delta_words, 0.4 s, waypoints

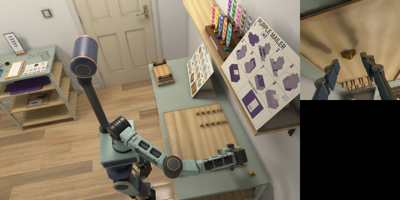R 311 1349 756, -6 80 59, -100 0 -9, 54. Base. Camera 1399, -9 73 67, 99 12 0

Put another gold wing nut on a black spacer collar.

R left 2 down 7 away 12 tipnear 5 B500500500
